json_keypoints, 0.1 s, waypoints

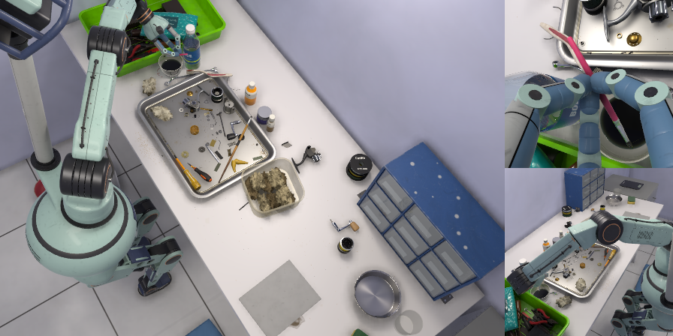R 457 380 136, 37 -64 -68, -72 26 -64, 0, tips 0 -4 146, 8 5 145, -7 5 146. Camera -45 -685 1513, 30 34 -89, 83 -55 7
{"arm": {"points": [412.5, 456.9, 217.6, 463.9, 377.9, 142.7, 449.4, 383.1, 129.9], "thumb": [0.0, -4.0, 146.2], "index": [7.9, 4.7, 145.3], "middle": [-6.6, 4.6, 146.3]}}

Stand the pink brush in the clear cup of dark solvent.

{"arm": {"points": [410.6, 461.3, 188.2, 464.2, 378.5, 119.2, 450.2, 383.0, 105.7], "thumb": [0.0, 6.7, 140.2], "index": [-3.7, -1.8, 138.2], "middle": [6.9, -4.0, 137.4]}}
